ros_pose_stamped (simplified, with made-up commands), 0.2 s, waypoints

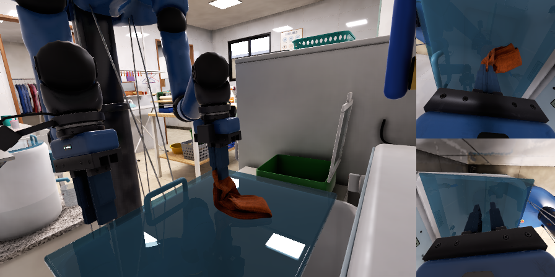R 440 -309 163, 20 -5 -98, -96 -23 -19, 22. L 488 -61 152, 7 -3 -100, 100 -1 7, 4. Base. Camera 766 -429 339, -62 75 -22, 77 63 -6
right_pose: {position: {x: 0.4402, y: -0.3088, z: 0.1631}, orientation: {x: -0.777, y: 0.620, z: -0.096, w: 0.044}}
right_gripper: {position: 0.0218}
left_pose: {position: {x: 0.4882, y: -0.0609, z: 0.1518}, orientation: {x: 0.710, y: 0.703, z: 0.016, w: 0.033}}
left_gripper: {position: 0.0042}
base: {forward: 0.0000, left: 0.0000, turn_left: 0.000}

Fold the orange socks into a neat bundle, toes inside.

right_pose: {position: {x: 0.4406, y: -0.3088, z: 0.1625}, orientation: {x: -0.778, y: 0.620, z: -0.096, w: 0.043}}
left_pose: {position: {x: 0.5283, y: -0.0619, z: 0.1585}, orientation: {x: 0.707, y: 0.707, z: 0.000, w: 0.008}}
left_gripper: {position: 0.0000}
base: {forward: -0.0001, left: 0.0000, turn_left: 0.000}
